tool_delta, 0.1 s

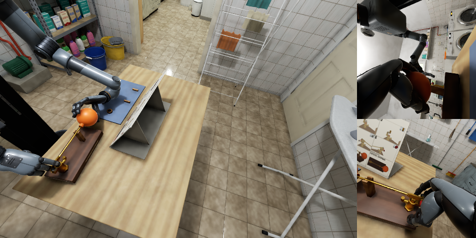R -427 620 220, 7 96 25, 95 1 -30, 32, tips 17 13 124, 26 79 125, 6 44 75, -13 40 67. L -372 629 461, 10 25 -96, 71 66 24, 87, tips 16 4 124, 28 -97 125, 6 -101 125, -17 -97 121. Base. Camera 1510, 10 78 62, 99 -13 0

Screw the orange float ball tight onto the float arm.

R500500500500500500499t500500500i500500500m500501499r500501499 L500495499500518453508t500506499i500496500m500494500r499493500 B500500500
